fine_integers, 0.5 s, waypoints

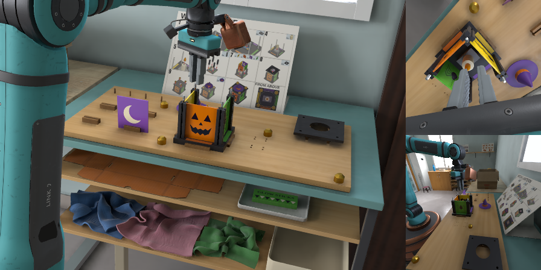R 698 -72 191, 1 0 -100, 44 90 0, 14. Camera -422 -457 607, 86 27 -44, 33 -94 7
69787,-7152,19142,7046,30509,38,1410

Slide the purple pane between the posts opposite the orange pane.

66895,5771,17964,18501,25149,384,1810
